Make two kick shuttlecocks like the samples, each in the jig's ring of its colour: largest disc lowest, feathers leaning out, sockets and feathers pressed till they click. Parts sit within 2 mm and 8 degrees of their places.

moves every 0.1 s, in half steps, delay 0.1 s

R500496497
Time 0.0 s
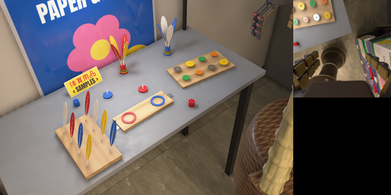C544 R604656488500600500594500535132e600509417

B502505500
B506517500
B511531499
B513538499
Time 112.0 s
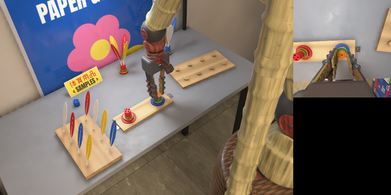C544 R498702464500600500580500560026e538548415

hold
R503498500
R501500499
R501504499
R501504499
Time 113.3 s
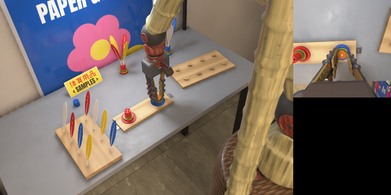C544 R498705465500600500580500560026e536550416

hold
R504496499501500499511
hold
hold
hold
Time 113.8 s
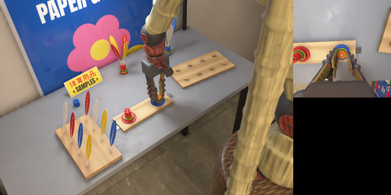C544 R498705464501600500580499560027e536550416

hold
hold
hold
R501496499
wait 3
R503488500
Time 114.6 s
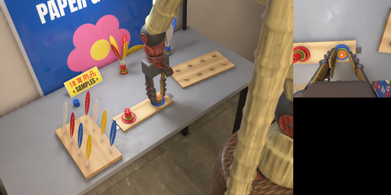C544 R498705464501600500580499560037e536550416

R501476499
R490462498
R476458498
R448460501
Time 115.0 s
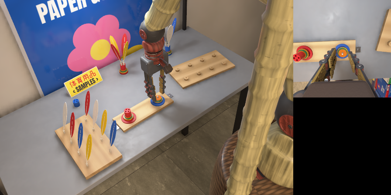C544 R497701464501600501580499560037e537548415

R424470502
R394484503
R378498504
R370502504500500503500
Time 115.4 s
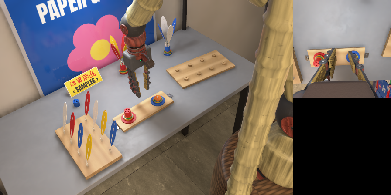C544 R480696465501600500580499560037e531549413

R370502504
R373498504
R373498504
R371498505
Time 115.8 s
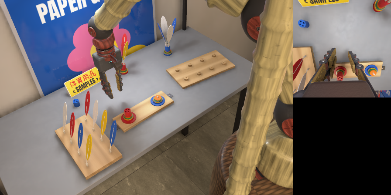C544 R453697466501600500580499561037e517558414

R370500504
R371502503
R378502501
R398506499
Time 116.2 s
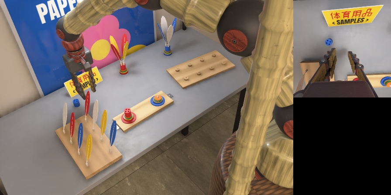C544 R426698467501600500580499560037e503572415

R421510499
R452512499
R477508500
R494502500
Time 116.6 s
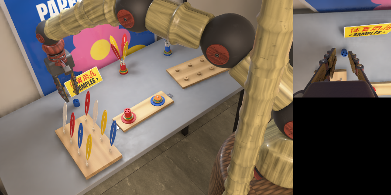C544 R412701467501600500580499561037e494586415

R501498499
hold
hold
hold
R509498497
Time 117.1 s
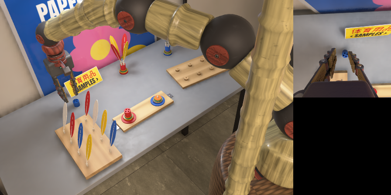C544 R411701467500600500580500561037e493587415

R514502497
R521510496
R521522496
R518532496
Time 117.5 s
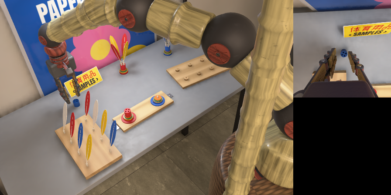C544 R413703467500600500580500561037e494586415

R511536497500500500478
R507530499
R504518499
R504506499
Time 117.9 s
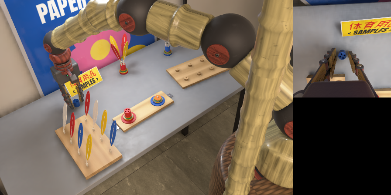C544 R415711467500600500580500561037e494589416

hold
hold
hold
hold
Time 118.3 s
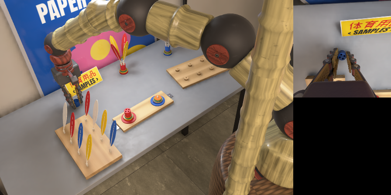C544 R415711467500600500580500561023e493590416

hold
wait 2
R503494497500500500490
hold
R504494499
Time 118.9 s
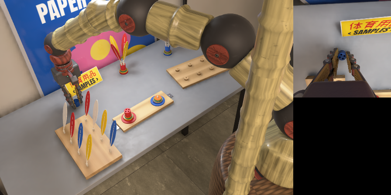C544 R415711467500600500580500561023e493590416

hold
hold
hold
hold
hold
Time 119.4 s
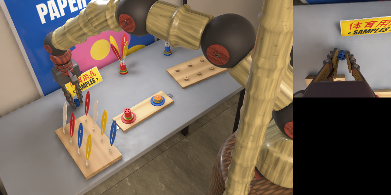C544 R415711467500600500580500561023e494589416

R503484497
R507472499
R520450497
R542438498
R569430500500504500500
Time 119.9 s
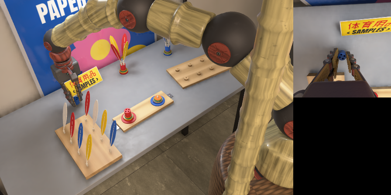C544 R416707466500600500580500561023e495586416

R598436500499508499500
R623452500499512499500
R637466503499514499500
R644480502499516499500
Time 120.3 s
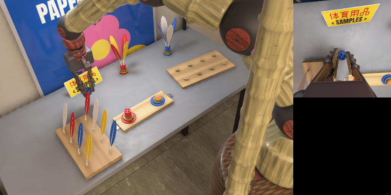C544 R434695467499600501582500557023e506567414

R646482503499516499500
R647484499499516499500
R647484499500516497500
R646488495500516497500
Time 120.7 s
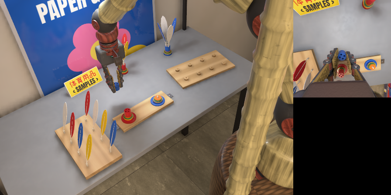C544 R462692467499600500588501548023e523553413

R640494492500514497500
R620502492499512499500
R596506493499510499500
R561510497
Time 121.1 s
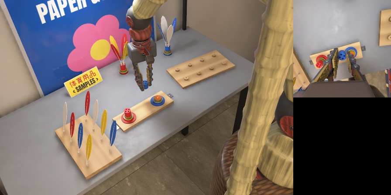C544 R489691466499600500592501539023e537544411

R534510498500502497500
R513504499
hold
hold
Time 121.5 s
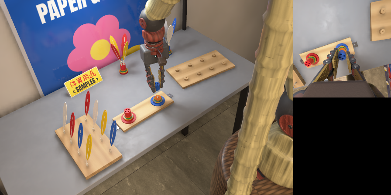C544 R497693466500600500593500536023e540544412

hold
R503504497500502500500
R503514494
R503524492
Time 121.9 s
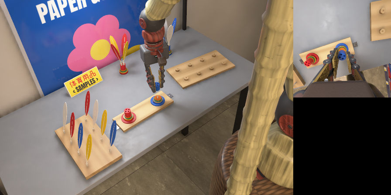C544 R498693466500600500593500536023e540544412

R503528492
R504524493
R504516496
R504506499
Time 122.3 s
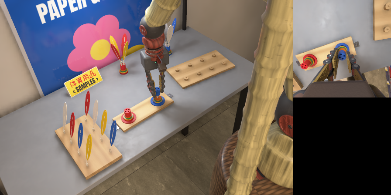C544 R498699465500600500593500535023e538546413

hold
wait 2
R501498499
R501500499
R503502497
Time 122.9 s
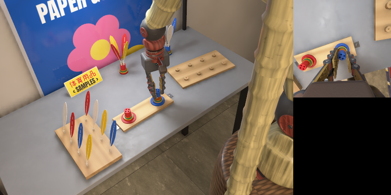C544 R498700464500600500593500535022e538547414

R503504497
R501504499
R501504499
R501504499
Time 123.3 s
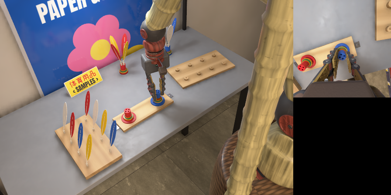C544 R498701464500600500593500535022e538548414

R501506499
R503508500
R504510499
R503512497
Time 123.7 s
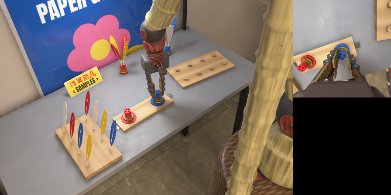C544 R498702464500600500594500535022e537548415

R501514499
R501516499
R503518497
R503518497
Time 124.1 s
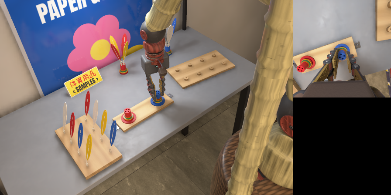C544 R498703464500600500594500535022e537549415

R503514497
R503516497
R501520499
R501522499
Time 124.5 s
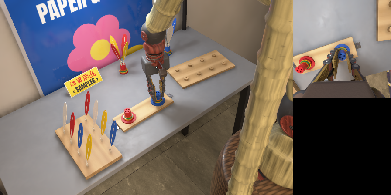C544 R498704464500600500593500535022e536550416

R501498499
hold
hold
hold
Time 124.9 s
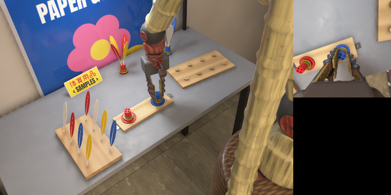C544 R497704465500600500594500535023e536550416

hold
hold
R503498497500500500512
hold
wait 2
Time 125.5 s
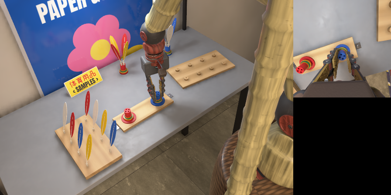C544 R498704465500600500594500535022e537549416

hold
hold
R504496499
hold
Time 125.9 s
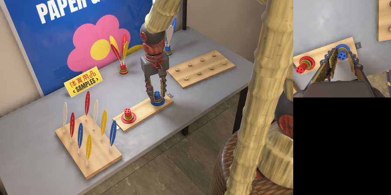C544 R498704464500600500593500535035e537549416

hold
hold
R501486499501500501487
R500472497
R496446493500500503500
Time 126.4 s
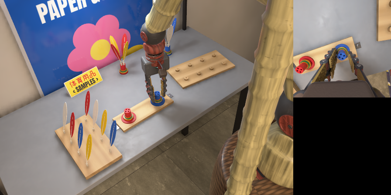C544 R498704464500600500594500535035e537549415

R489426483497498503500
R468412470496494507500
R444414457494488511500
R417424444491482517500
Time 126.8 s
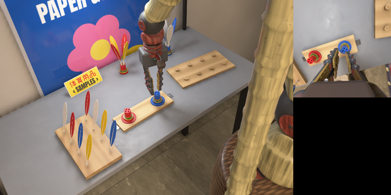C544 R495691461497600499593503537022e541541409

R398436435488478522500
R385444431487476524500
R381450432486476522500
R378456435487480518500
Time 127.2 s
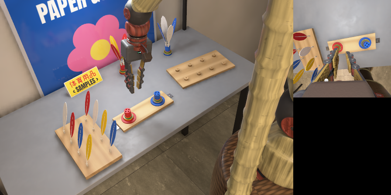C544 R476678449485599492586517549022e540537401

R382468439490486515500
R395482449493492510500
R416496462496496507500
R445504475
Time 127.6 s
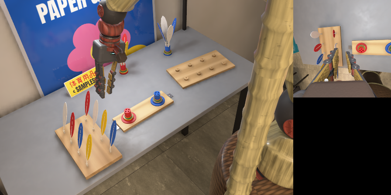C544 R452672438478596484578527556022e533538398

R472510485
R493506493
hold
hold
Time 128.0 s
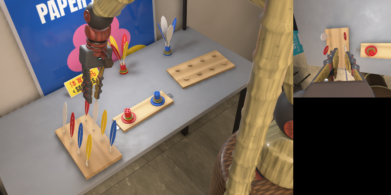C544 R444673435477596483578529556022e528541398

hold
hold
hold
hold
R501498499
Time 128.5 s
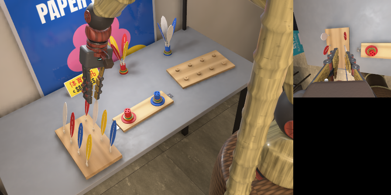C544 R444673434476596483577529556022e528541398

hold
hold
R503496500
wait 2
R507496499
R510496499
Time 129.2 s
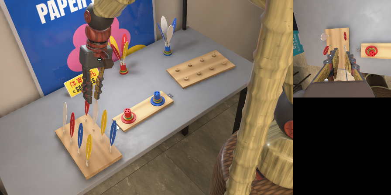C544 R444674435476596483577529556022e528541398

R514494500
R517494500500498500500
R514494500
R511496500
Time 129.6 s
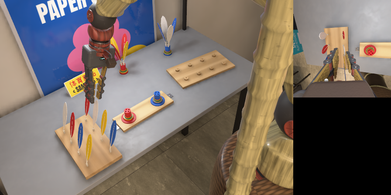C544 R446673435476596483577529557022e529540398

hold
hold
R504496499
hold
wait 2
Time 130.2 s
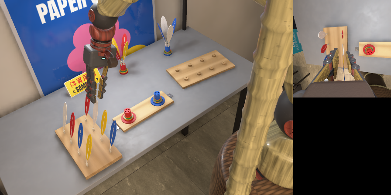C544 R447673435476596483577529557022e530540398

R500504497
R499512496
R494530491
R490542490
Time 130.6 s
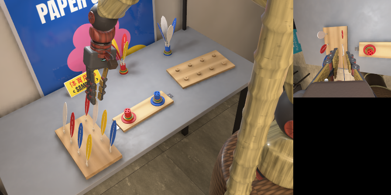C544 R447675435477596483577529557022e529541398

R489550489
R489548489500500500478
R493538490
R496524493
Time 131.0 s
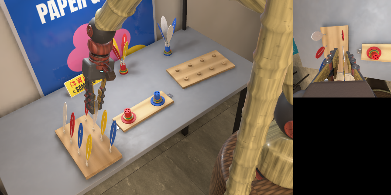C544 R444686433477596482577529557022e524546400

R500508497
hold
hold
hold
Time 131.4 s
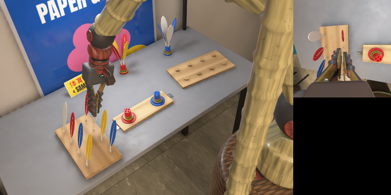C544 R444688432477596483577529557001e522548401

hold
R501492499
R501486499
R503476500
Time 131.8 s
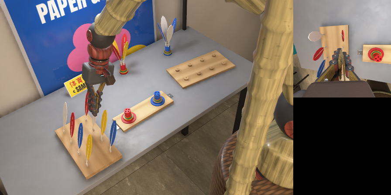C544 R443688432477596483577529557000e522548401

R504470499
R504466499
R501468499
R501474499
